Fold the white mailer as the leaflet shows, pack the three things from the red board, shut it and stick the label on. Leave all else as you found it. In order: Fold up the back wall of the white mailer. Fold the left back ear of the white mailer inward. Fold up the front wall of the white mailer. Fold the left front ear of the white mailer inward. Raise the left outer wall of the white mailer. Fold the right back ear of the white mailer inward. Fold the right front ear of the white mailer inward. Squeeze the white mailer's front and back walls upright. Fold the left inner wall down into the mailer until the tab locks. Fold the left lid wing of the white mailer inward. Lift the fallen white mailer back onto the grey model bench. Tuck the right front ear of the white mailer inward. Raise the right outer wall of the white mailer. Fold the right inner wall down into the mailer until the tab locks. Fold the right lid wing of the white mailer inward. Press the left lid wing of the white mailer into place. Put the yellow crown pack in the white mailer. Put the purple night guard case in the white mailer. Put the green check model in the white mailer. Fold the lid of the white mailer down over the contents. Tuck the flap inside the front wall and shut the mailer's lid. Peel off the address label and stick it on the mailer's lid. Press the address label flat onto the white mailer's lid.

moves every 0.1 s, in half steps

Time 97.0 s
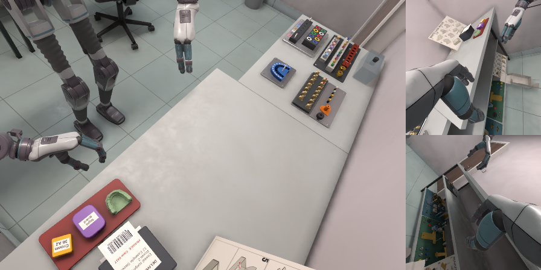C558 R441694330559580485575454548045t521526653i530590654m506591655e299600346 L508646419518598498495503600090t521497653i530387654m506387654e499627553

R468590466473448518500e567500458 L502540588
R467594468473448518500e568512468 L511566580
R471590469473448518500 L519576574
R479572479481460514500 L520582572
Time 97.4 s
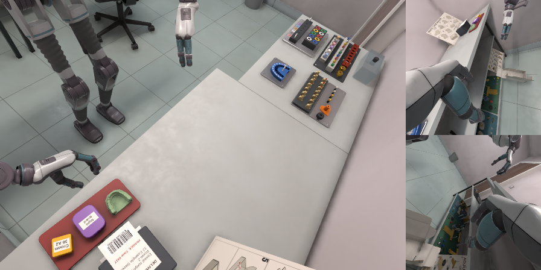C558 R433713323554583490554475580045t521526653i530590654m506591655e313602340 L510657436518598498496502600090t521497653i530387654m506387654e493621574

R491538492492480509500 L520584572
R500508500498494504500 L519580571
L519582571
L514564556
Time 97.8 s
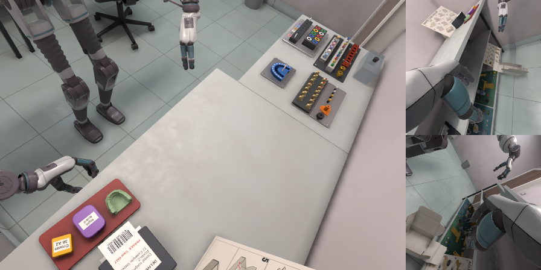C558 R432717322552585491547480586045t521526653i530590654m506591655e317604339 L514675451517598498496502600090t521497653i530387654m506387654e487613589

L509532529
hold
hold
hold
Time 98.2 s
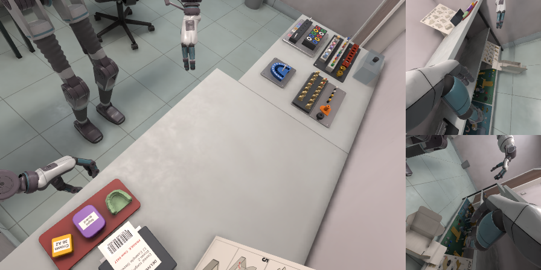C558 R432718322552585491548480586045t521526653i530590654m506591655e317604339 L515679455517598498496502600090t521497653i530387654m506387654e486611592

hold
L498500501
L497498503
R500500503 L497496503
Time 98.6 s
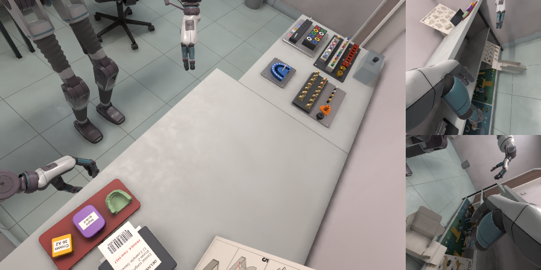C558 R432717322552585491548480586045t521526653i530590654m506591655e317604339 L514679455517598499495502600090t521497653i530387654m506387654e486611592

hold
hold
hold
R500502500 L500502500
R498508501 L498508501
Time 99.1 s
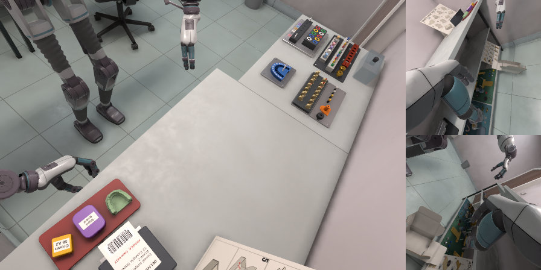C558 R432717323552585491548480586045t521526653i530590654m506591655e317604339 L514678455517598499495502600090t521497653i530387654m506387654e486611593

R495516504e499510498 L497516503e498514501
R494524502e496518495 L497522503e501522502
R495530504500500503500e496526495 L496530501501500502500e504528502
R500528500e498528494 L500530500e506530500
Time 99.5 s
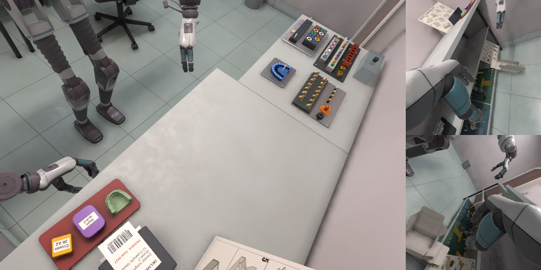C558 R431723323551586491548480586045t521526653i530590654m506591655e316608339 L514683456517599499495502600090t521497653i530387654m506387654e486615593

R498538501e499534493 L498538501e504538502
R498546501e498542494 L498544501e504544502
R502546499e499546496 L500546500e506546500
R500550497e502550496 L502550499e503548500
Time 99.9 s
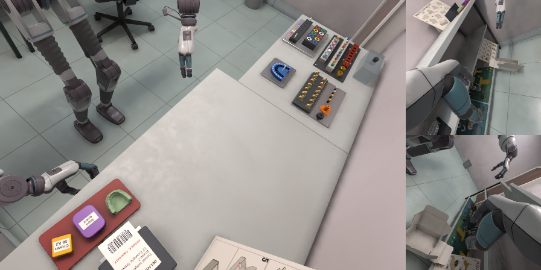C558 R431732324551586491548480586045t521526653i530590654m506591655e316616337 L513693456517599499495501600090t521497653i530387654m506387654e487624593

R502548499e500546497 L502548499e503548500
R502544499e500544497 L502544499e503544500
R502538499e499540496 L500540500e503542500
R500542500e500542497 L500542500e501542502
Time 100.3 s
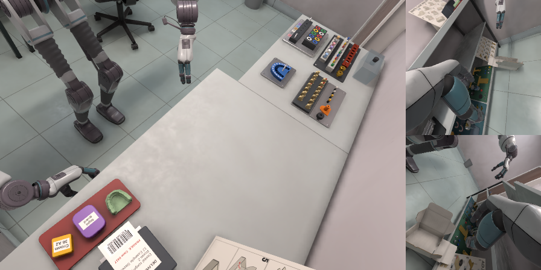C558 R431741324551586491548480586045t521526653i530590654m506591655e316626337 L513701456517599499496501600090t521497653i530387654m506387654e487634593

R500540500e500540497 L500540500e503542500
R502540499e500540497 L502540499e503540500
R502540499e502542499 L502542499e500540500
R501540502e500542500 L500540500e500540500
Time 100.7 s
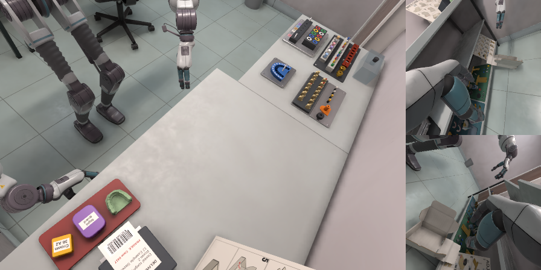C558 R431751323551586491548480586045t521526653i530590654m506591655e316635336 L513711456517599499495502600090t521497653i530387654m506387654e488642593

R502538499e500538497 L500538500e501538502
R502540499e502540499 L500540500e500540500
R502540499e502540499 L500540500e500538500
R500542500e500540500 L500542500e500538500
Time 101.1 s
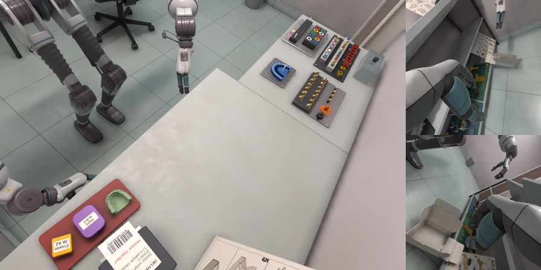C558 R431759323551586491548480586045t521526653i530590654m506591655e317643336 L513720456517599499495502600090t521497653i530387654m506387654e488651593

R500540500e502538499 L502540499e502538499
R500540500e502538499 L502540499e500538500
R500540500e502538499 L500538500e500538500
R500540500e502538499 L500540500e501538502
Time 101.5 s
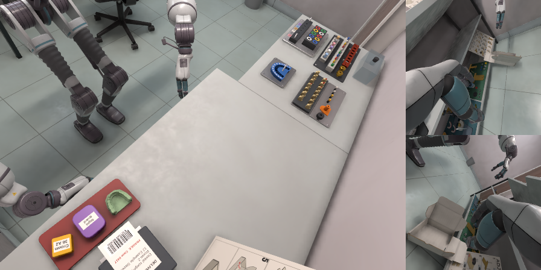C558 R431768323551586491548480586045t521526653i530590654m506591655e317651336 L513728456517599499495502600090t521497653i530387654m506387654e488659593

R500540500e502538499 L502540499e503538500
R502540499e502538499 L502540499e503538500
R500540500e502540499 L500540500e501538502
R500540500e500538497 L500540500e501538502
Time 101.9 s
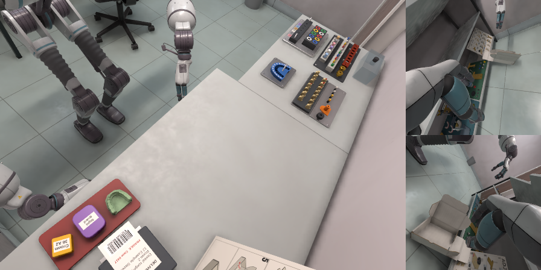C558 R431775323551586491548480586045t521526653i530590654m506591655e317660335 L514736456517599499495502600090t521497653i530387654m506387654e488667593

R500542500e502540499 L500544500e501540502
R502542499e502540499 L500544500e501540502
R500544500e502542499 L500544500e501540502
R500542500e500538497 L500540500e503538500
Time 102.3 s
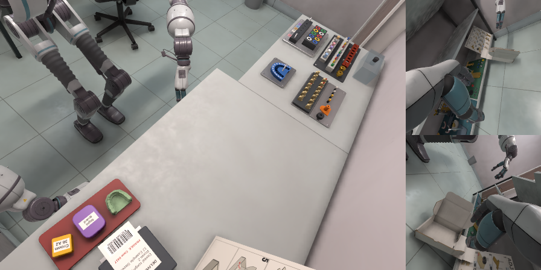C558 R431785323551586491548480586045t521526653i530590654m506591655e317668335 L514746456517599499495502600090t521497653i530387654m506387654e489675593

R500542503e502540496 L500542500e503538500
R500538500e500538494 L500540500e504538502
R500544500e502540496 L500544500e503540500
R500540500e502538496 L500540500e503538500
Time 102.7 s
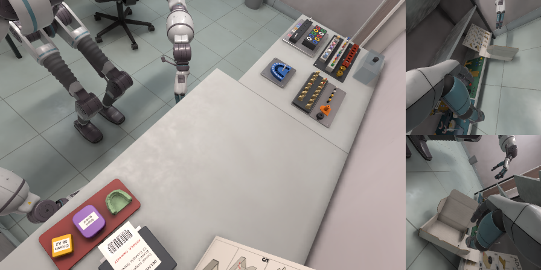C558 R431793323551586491548480586045t521526653i530590654m506591655e318676334 L514754456517599499496502600090t521497653i530387654m506387654e490684593

R500540500e502538496 L502540499e503538500
R500538497e500536494 L502538499e506536500
R502540499e500538494 L500540500e506538500
R502538499e499536493 L500538500e504538502
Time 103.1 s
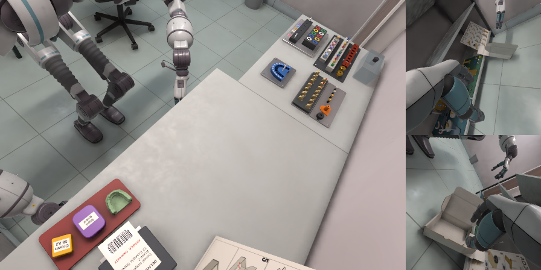C558 R432803323551586491548480586045t521526653i530590654m506591655e318684333 L514763456517599499495502600090t521497653i530387654m506387654e491691593

R500540500e500538494 L500540500e504540502
R500540500e500538494 L500542500e506538500
R500540500e500538494 L502540499e506538500
R502536499500500497500e499536493 L502536499499500498500e507536502
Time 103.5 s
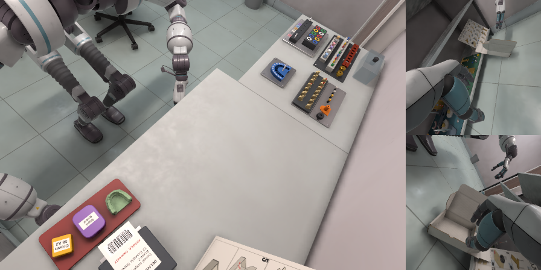C558 R432811323551586491548480586045t521526653i530590654m506591655e318692332 L514772455517599499495502600090t521497653i530387654m506387654e492700593

R502532499e499532490 L500532500e508536503
R500528500e498526489 L500528500e510532502
R502520499e499518493 L500520500e508522501
R503512500e500512497 L500512500e504512499
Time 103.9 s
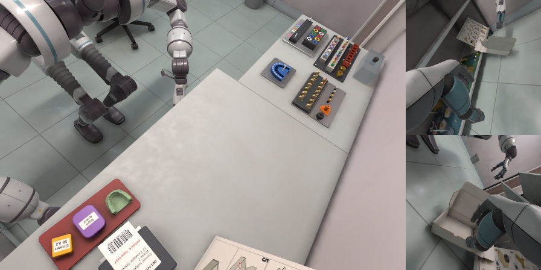C558 R432817323552585491548480586045t521526653i530590654m506591655e318698330 L514777455517598499495502600090t521497653i530387654m506387654e494706594

Re500506500 L500506500e500506500
Le500502500
hold
hold
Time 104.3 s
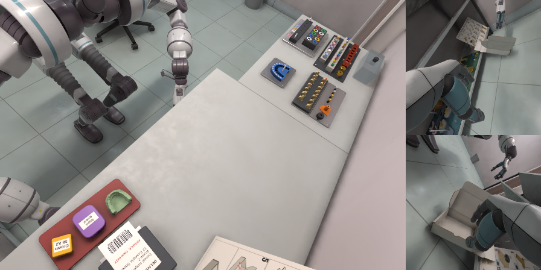C558 R432817323552585491548480586045t521526653i530590654m506591655e318698330 L514778455517598499495502600090t521497653i530387654m506387654e494707594

R520524496500502500500t500502500i500498500m500498500
R539548493500504503500t500501500i500499500m500499500
R550560494t500506499i500497499m500498499
R549556492501504502500t500501500i500499500m500499500
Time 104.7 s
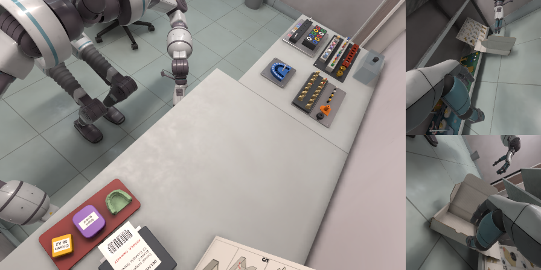C558 R440827321551586491549480585039t522529653i530588654m506589654e324707331 L514778455517598499495502600090t521497653i530387654m506387654e494707594

R544552493501504502500i500501500 L500500500
R539548493500504503500t500507499i500495500m500497500
R533542493t500500501i500500501m500499500
R528536492t500501500i500500501m500499500
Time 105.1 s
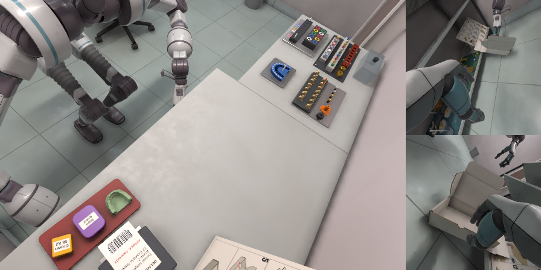C558 R447836320550586490551480584034t522532653i530586654m506587654e334718334 L514778455517598499495502600090t521497653i530387654m506387654e494707594

R525534492t500508499i500495499m500496499
R523534493t500499500i500499500m500499500
R525534495
R522532495
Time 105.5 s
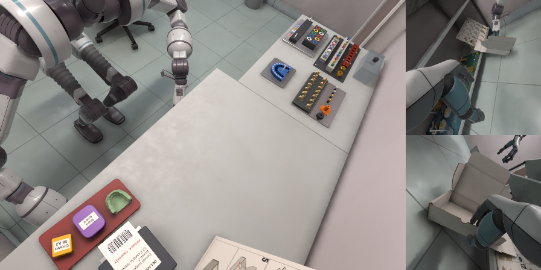C558 R453843318550586490551480583033t521532653i530585655m506585654e341725336 L514778455517598499495502600090t521497653i530387654m506387654e494707594

R516520497i500501500
hold
hold
Rt500501500i500497500m500499500
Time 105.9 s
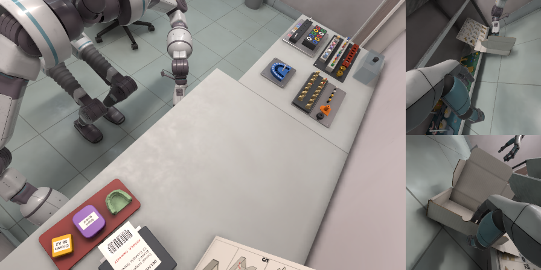C558 R455845318550586490551480584036t521530653i530586655m506586654e344727336 L514778455517598499495502600090t521497653i530387654m506387654e494707594

Rt500505500i500494500m500496500
hold
Rt500504500i500494500m500495500
Rt500504500i500494500m500495500
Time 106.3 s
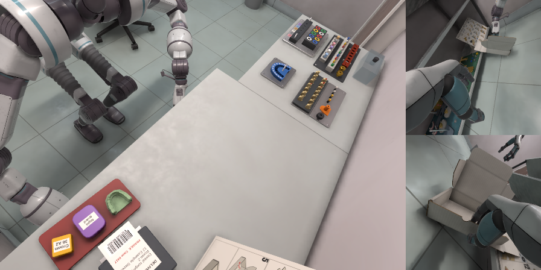C558 R455845318550586490551480583025t522535653i530579655m506581654e344727336 L514778455517598499495502600090t521497653i530387654m506387654e494707594

Ri500494500m500495500
Rt500504500i500494500m500495500
Rt500504500i500494500m500495500
Rt500504500i500494500m500495500
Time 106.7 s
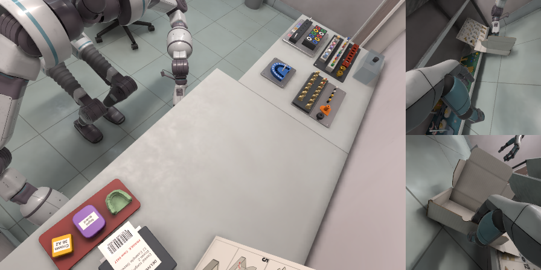C558 R455845318550586490551480583013t522539653i530571655m506574654e344727336 L514778455517598499495502600090t521497653i530387654m506387654e494707594

Rt500504500i500494499m500495500
Rt500504500i500494499m500495500
Rt500504500i500496500m500495500
Rt500505500m500495500
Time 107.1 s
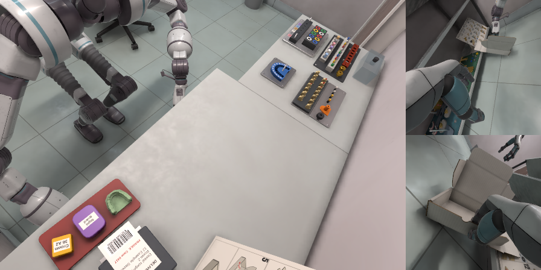C558 R455845318550586490551480583003t522544653i530566655m506568654e344727336 L514778455517598499495502600090t521497653i530387654m506387654e494707594

Rt500505500i500500499m500496500
Rt500507498i500494498m500499499
Rt501515494i499488495m500497497
Rt502522491i499483493m500494496
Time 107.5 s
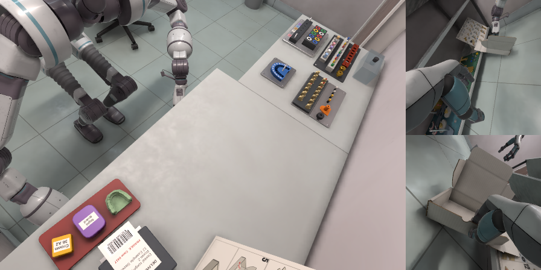C558 R455845318550586490551480583000t522546653i530564654m506566653e344727336 L514778455517598499495502600090t521497653i530387654m506387654e494707594

Rt502521492i499485493
Rt503521492i499484493m501494497
hold
Rt503521492
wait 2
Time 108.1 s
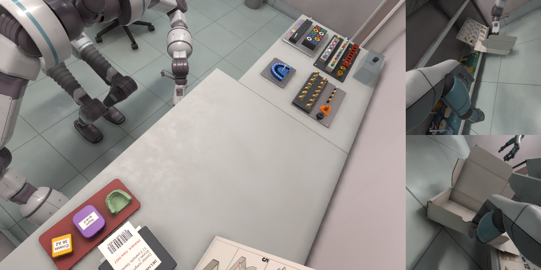C558 R455845318550586490551480583000t521547653i528564654m506566653e344727336 L514778455517598499495502600090t521497653i530387654m506387654e494707594

hold
hold
R496492501
R493482504
R487470509
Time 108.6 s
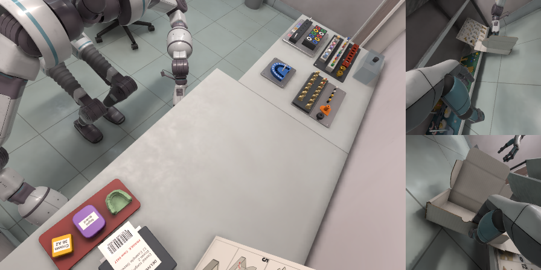C558 R454843318550586490551480583000t521547653i528564654m506566653e342725336 L514778455517598499495502600090t521497653i530387654m506387654e494707594

R482462516
R473456521
R468458525
R477474517
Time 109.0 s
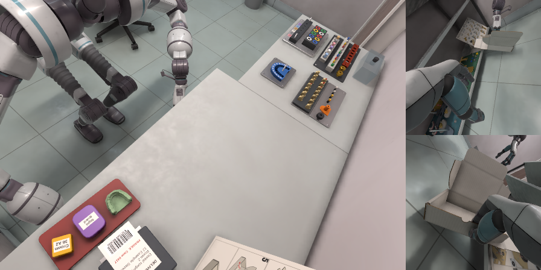C558 R449835322549586489552481583000t521547653i528564654m506566653e333717333 L514778455517598499495502600090t521497653i530387654m506387654e494707594

hold
hold
hold
R480478517504506502500
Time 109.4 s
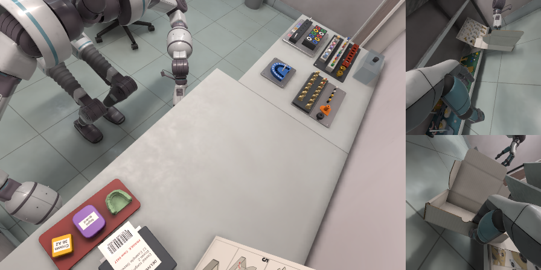C558 R447834323549586490552480583000t521547653i528564654m506566653e332716333 L514778455517598499495502600090t521497653i530387654m506387654e494707594

R459458532507512505500
R447448540508516506500
R450450540508516506500
R453452540510518505500
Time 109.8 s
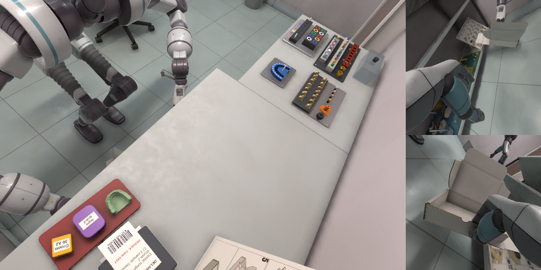C558 R437823331544589489562479575000t521547653i528564654m506566654e320704331 L514778455517598499495502600090t521497653i530387654m506387654e494707594

R455454539511520506500
R456458538514524507500
R461460534515528505500
R462464533517532504500
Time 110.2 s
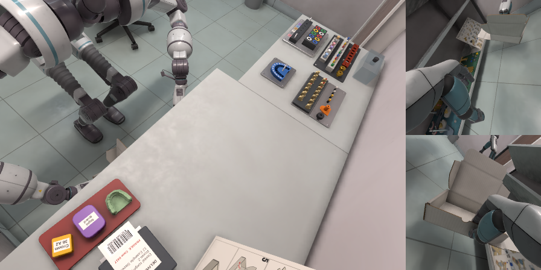C558 R427814339537592490577476560000t521547653i528564654m506566654e311691331 L514778455517598498495502600090t521497653i530387654m506387654e494707594

R465466530518536506500
R468468527518536506500e457466521
R470470526517536504500e457472527
R472472526517534504500
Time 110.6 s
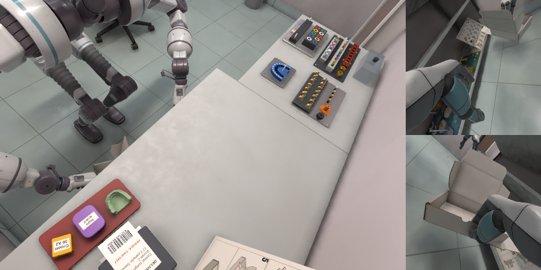C558 R420808345530595493590474534000t521547653i528564654m506566653e302683335 L514778455517598498495502600090t521497653i530387654m506387654e494707594

R474472528515534503500
R477470525515536503500
R477470525515538503500
R481470524514540501500
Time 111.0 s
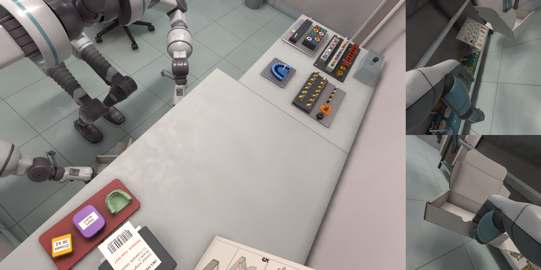C558 R415801351526597497596474505000t521547652i528564654m506566654e291682347 L514778455517598498495502600090t521497653i530387654m506387654e494707594

R482472526513542500500
R487470525511540498500
R490470525511540498500
R493472522510542497500
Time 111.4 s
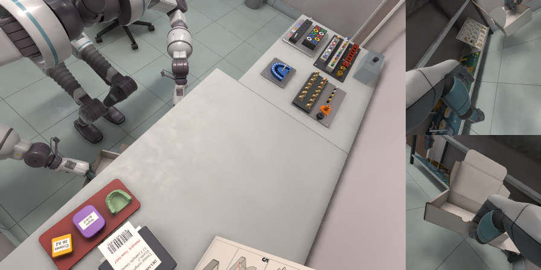C558 R412795356526597498593475474000t521547652i528564654m506566653e279688369 L514778455517598499495502600090t521497653i530387654m506387654e494707594

R494472524510542497500t504521492i501484493m500494498
R494472524510542497500
R494472524510542497500e487548654
R496480517509530498500e497538619
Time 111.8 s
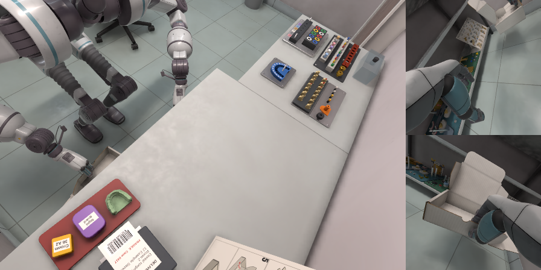C558 R411789361527596498580476445000t521547653i529564654m506566654e273697399 L514778455517598499495502600090t521497653i530387654m506387654e494707594

R498490510504514499500e501518560
R501498502e502506514
R500502500499500498500e503502503
hold
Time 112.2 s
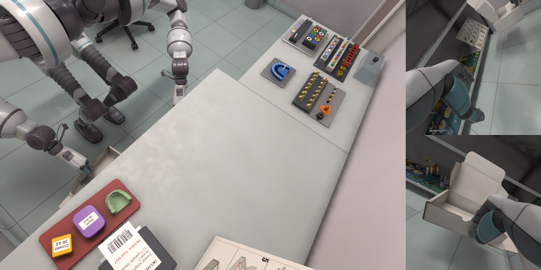C558 R411789361527596498579477443000t521547653i529564654m506566654e273700407 L514778455517598499495502600090t521497653i530387654m506387654e494707594

hold
R500498500 L500498500
R502492499e500496500 L500492500e500494500
R502486499e500492506 L500486500e498486501
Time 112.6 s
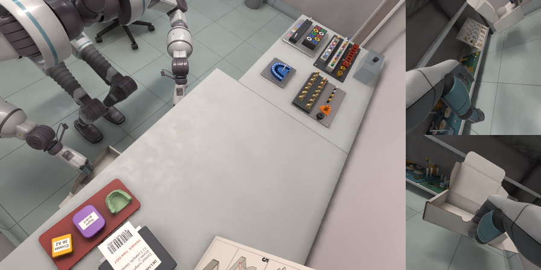C558 R411787361527596498579476443000t521547653i529564654m506566654e273699407 L514777455517598499495502600090t521497653i530387654m506387654e494706594

R500478500e499486508 L500478500e497480500
R500472500e498480507 L500472500e497474500
R500466500e498476504 L500466500499500498500e497468500
R500460500e497472505 L502460499e497462500
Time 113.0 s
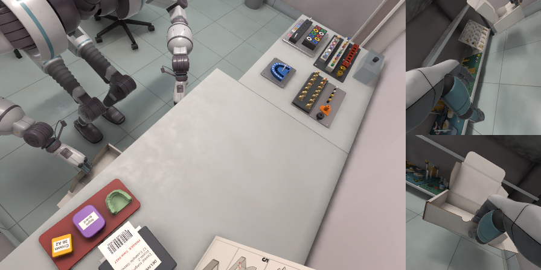C558 R411782361527596498579476443000t521547653i529564654m506566654e273695408 L514771455518598498495503600090t521497653i530387654m506387654e493701594

R500454500499500498500e497468505 L500454500e499458498
R502448499e495464504 L500448500e500456500
R502454499e497468503 L500454500e499458498
R500458500e497468503 L502458499e496460498
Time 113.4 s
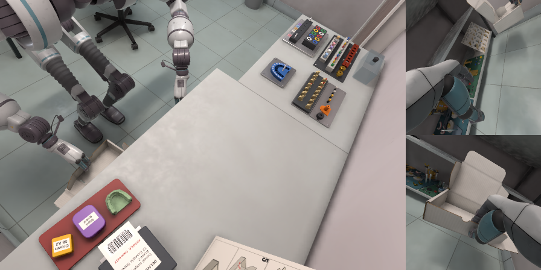C558 R411771361528596497579476443000t521547653i529564654m506566654e272688409 L514760455518598498495503600090t521497653i530387654m506387654e493692594

R500458500e497468503 L502458499e496460498
R500458500e497468503 L500458500e497460500
R500462500e498470501 L500462500e497462500
R500464500e498470501 L500464500e496464498
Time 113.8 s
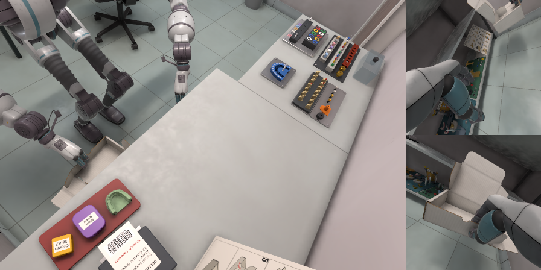C558 R411762361528596497578476443000t521547653i529564654m506566654e272681409 L515751455518598498496503600090t521497653i530387654m506387654e492683594

R501460502e498468501 L500462500e497462500
R501460502e498468501 L500462500e497460500
R500458500e498466501 L500458500e497460500
R500460500e500468503 L500460500e497460500
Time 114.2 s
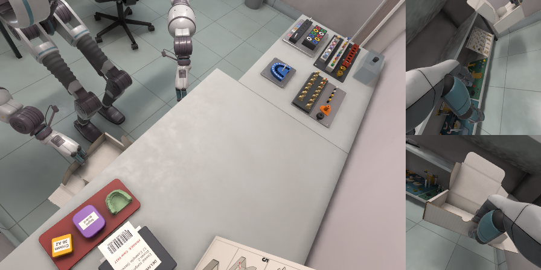C558 R412753361528596497579476443000t521547653i529564654m506566654e271675410 L515743455518598498495503600090t521497653i530387654m506387654e492675593

R500458500e497466503 L500458500e497460500
R500458500e498466501 L500458500e497460500
R500460500e498466501 L500460500e497460500
R500458500e498466501 L500458500e500458500
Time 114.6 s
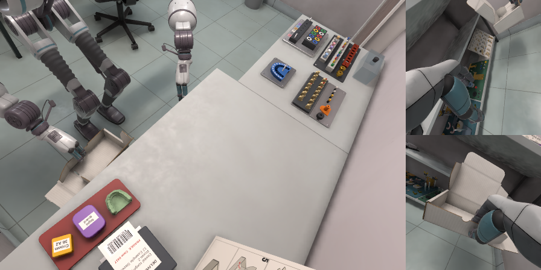C558 R412745361528596497579476443000t521547653i529564654m506566654e271667410 L515734455518598498495503600090t521497653i530387654m506387654e491667593

R500456500e497466503 L503456500e500458500
R500458500e498466501 L501458502e500460500
R500460500e498468501 L500462500e500462500
R500460500e498468501 L500460500e500462500
